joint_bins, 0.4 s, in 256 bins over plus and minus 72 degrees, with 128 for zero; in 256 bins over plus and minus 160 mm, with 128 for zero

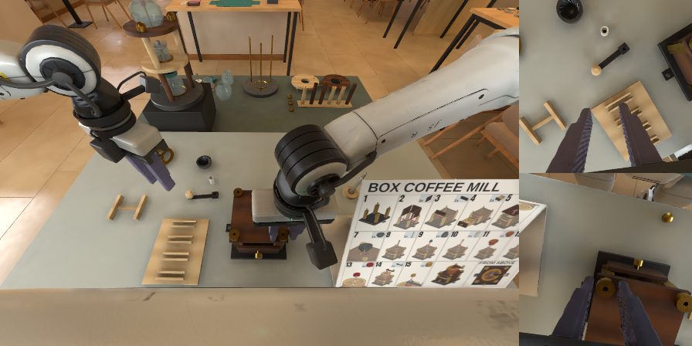R joints 106 20 -108 131 -87 71 105, 271 -53 124, 0 0 -100, -5 100 0, 34. L joints 108 57 -104 122 -81 86 -141, 378 231 178, 0 0 -100, -41 -91 0, 38. Torso joints 399. Base. Head 0 54. Camera 143 0 538, 58 0 -81, 0 -100 0

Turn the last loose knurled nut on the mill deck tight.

126 128 130 128 128 130 42 67 128 128 128 128 128 128 128 75 127 128 128 128 128 128
